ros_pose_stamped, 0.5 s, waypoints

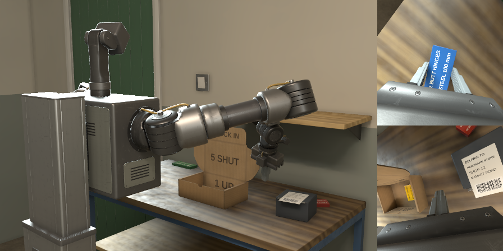R 595 -247 139, 30 26 -92, 1 -96 -27, 0. L 609 424 49, 27 15 -95, 47 -88 -1, 55. Base. Camera -758 -1097 598, 73 66 -17, 67 -74 -1
right_pose: {position: {x: 0.5955, y: -0.2469, z: 0.1388}, orientation: {x: -0.978, y: 0.019, z: -0.153, w: 0.137}}
right_gripper: {position: 0.0000}
left_pose: {position: {x: 0.6086, y: 0.4242, z: 0.0487}, orientation: {x: -0.959, y: -0.237, z: -0.149, w: 0.040}}
left_gripper: {position: 0.0551}
base: {forward: 0.0000, left: 0.0000, turn_left: 0.000}

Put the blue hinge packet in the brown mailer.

right_pose: {position: {x: 0.5951, y: -0.2478, z: 0.1388}, orientation: {x: -0.978, y: 0.019, z: -0.154, w: 0.138}}
left_pose: {position: {x: 0.5941, y: 0.2297, z: 0.1110}, orientation: {x: -0.989, y: -0.047, z: -0.136, w: 0.015}}
left_gripper: {position: 0.0491}
